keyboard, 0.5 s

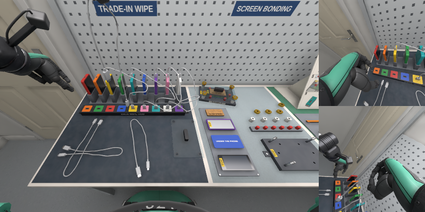R -135 30 316, -36 90 24, -76 -43 48, 0, tips 18 39 107, 19 53 108, 7 45 64, -10 42 57, -22 42 52. L -307 239 317, 22 96 17, 60 0 -80, 26, tips 15 -19 124, 15 -75 126, 6 -44 74, -10 -41 66, -21 -39 60. Base. Head 0 43. Camera 489, 0 74 67, 100 0 0

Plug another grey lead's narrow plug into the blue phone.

R> a2 r41 w66 i4 e11 j5 L> d98 f5 w6 q2
